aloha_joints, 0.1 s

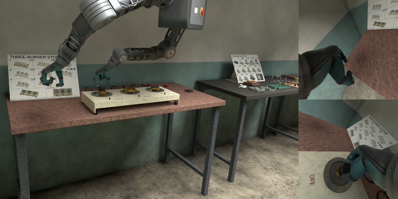R joints 23 14 -66 93 -4 -67 56, 447 45 127, 1 -1 -100, 97 25 1, 41, tips 16 17 124, 24 72 125, 6 74 125, -10 43 56. L joints 28 70 -62 106 21 -53 82, 487 399 177, 0 -1 -100, -92 -39 0, 18, tips 17 -24 106, 17 -71 107, 6 -43 74, -10 -40 66. Torso joints 588. Base. Camera -439 1311 490, 39 -88 -27, -90 -42 6
[0.489, 1.223, -1.084, 1.857, 0.366, -0.919, 1.428, 0.19, 0.017, -0.024, 0.106, 0.017, -0.071, 0.107, 0.006, -0.043, 0.074, -0.010, -0.040, 0.066, 0.404, 0.252, -1.150, 1.619, -0.063, -1.165, 0.969, 0.42, 0.016, 0.017, 0.124, 0.024, 0.072, 0.125, 0.006, 0.074, 0.125, -0.010, 0.043, 0.056, 0.588, 0.000, 0.000, 0.000]

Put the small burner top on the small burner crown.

[0.490, 1.223, -1.084, 1.856, 0.366, -0.920, 1.428, 0.19, 0.017, -0.024, 0.106, 0.017, -0.071, 0.107, 0.006, -0.043, 0.074, -0.010, -0.040, 0.066, 0.407, 0.216, -1.177, 1.566, -0.121, -1.181, 0.978, 0.27, 0.016, 0.032, 0.121, 0.023, 0.065, 0.124, 0.006, 0.066, 0.123, -0.010, 0.043, 0.056, 0.588, 0.000, 0.000, 0.000]
